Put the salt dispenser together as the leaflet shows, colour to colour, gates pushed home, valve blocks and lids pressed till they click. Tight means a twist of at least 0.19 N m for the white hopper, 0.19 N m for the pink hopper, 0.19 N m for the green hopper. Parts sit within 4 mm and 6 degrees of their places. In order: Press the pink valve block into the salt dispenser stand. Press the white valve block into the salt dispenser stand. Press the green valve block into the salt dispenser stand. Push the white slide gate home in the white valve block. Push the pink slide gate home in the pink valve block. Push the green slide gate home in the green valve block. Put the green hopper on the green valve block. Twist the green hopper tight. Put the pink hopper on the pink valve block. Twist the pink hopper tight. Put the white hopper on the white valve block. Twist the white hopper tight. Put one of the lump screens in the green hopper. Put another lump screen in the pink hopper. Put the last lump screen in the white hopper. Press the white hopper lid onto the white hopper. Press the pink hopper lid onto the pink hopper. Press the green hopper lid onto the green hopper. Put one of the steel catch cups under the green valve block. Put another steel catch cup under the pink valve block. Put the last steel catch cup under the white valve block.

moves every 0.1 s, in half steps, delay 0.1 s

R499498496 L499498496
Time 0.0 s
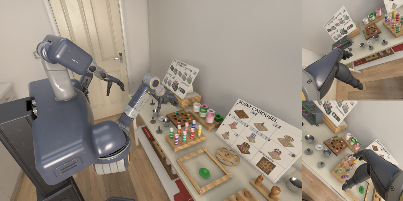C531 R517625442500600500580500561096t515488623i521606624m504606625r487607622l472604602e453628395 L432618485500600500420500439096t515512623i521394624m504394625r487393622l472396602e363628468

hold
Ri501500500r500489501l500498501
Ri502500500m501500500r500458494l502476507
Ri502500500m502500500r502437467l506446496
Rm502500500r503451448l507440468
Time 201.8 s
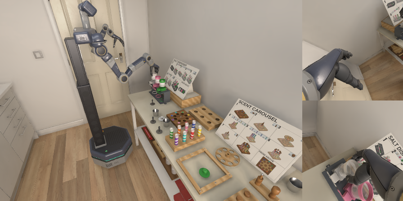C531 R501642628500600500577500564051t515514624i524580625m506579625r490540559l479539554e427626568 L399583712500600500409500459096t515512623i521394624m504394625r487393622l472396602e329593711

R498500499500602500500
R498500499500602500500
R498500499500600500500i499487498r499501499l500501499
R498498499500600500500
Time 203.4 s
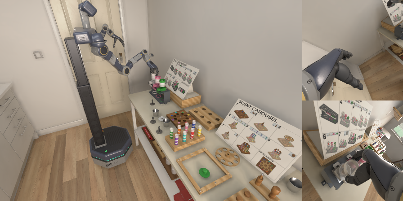C531 R501642628501600500581499442056t515511624i524582625m506582626r490543556l478542551e429617588 L399583712500600500409500459096t515512623i521394624m504394625r487393622l472396602e329593711

R497500497500422500500i500503500m500504500r500498504l500499504
R499500496500406500500r500499504l500499503
R499498496500400500500m500501500r500498507l501498505
R499498496500398500500r500499504l500500503
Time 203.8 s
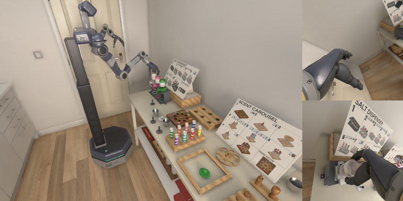C531 R500642628500600500600500505062t515508624i524585625m506586626r490541560l478540554e425625575 L399583712500600500409500459096t515512623i521394624m504394625r487393622l472396602e329593711

R499500496500398500500r500501503l500501503
R499500496500398500500r500500502l500500502
R500500498500396500500r500499503
R500498498502396500500
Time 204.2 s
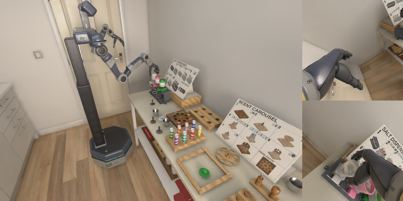C531 R500642628501600499567500575063t515508624i524585625m506586626r490541565l478540558e428625568 L399583712500600500409500459096t515512623i521394624m504394625r487393622l472396602e329593711

R501498496502398500500l501500501
R501498496500398502500
R499498496499396502500l500500501
R499498496500400502500l500499501
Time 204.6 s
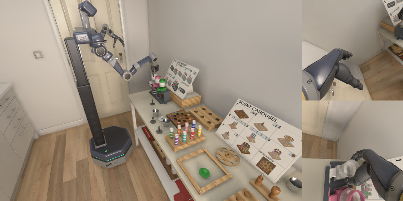C531 R501642628501600499494501600063t515508624i524585625m506586626r490540566l479540559e442616568 L399583712500600500409500459096t515512623i521394624m504394625r487393622l472396602e329593711

R497498497500416502500
R497496497500434500500
R497496497500464500500
hold
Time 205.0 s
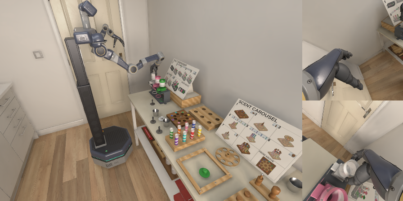C531 R501642628501600500448500585063t515508624i524585625m506586626r490540566l479539560e452605571 L399583712500600500409500459096t515512623i521394624m504394625r487393622l472396602e329593711

R497500497500498500500
hold
hold
R500498498500504500500t500504500i500496500m501496500
